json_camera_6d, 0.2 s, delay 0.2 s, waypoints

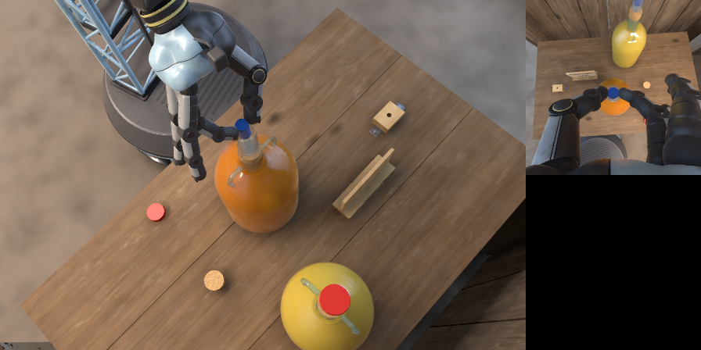R -36 -81 719, 45 66 61, -77 63 -11, 16, tips 0 -21 175, 30 95 177, 0 18 177, -30 102 174. Camera 1758, -7 -32 -94
{"arm": {"position": [-0.036, -0.081, 0.719], "rotation": [0.457, 0.419, -0.785, -0.769, 0.629, -0.113], "gripper": 0.016, "thumb": [0.000, -0.021, 0.175], "index": [0.030, 0.095, 0.177], "middle": [0.000, 0.018, 0.177], "ring": [-0.030, 0.102, 0.174]}}

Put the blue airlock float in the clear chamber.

{"arm": {"position": [-0.035, -0.078, 0.727], "rotation": [0.457, 0.418, -0.785, -0.769, 0.629, -0.112], "gripper": 0.001, "thumb": [0.000, -0.012, 0.172], "index": [0.030, 0.094, 0.177], "middle": [0.000, 0.005, 0.172], "ring": [-0.030, 0.108, 0.169]}}
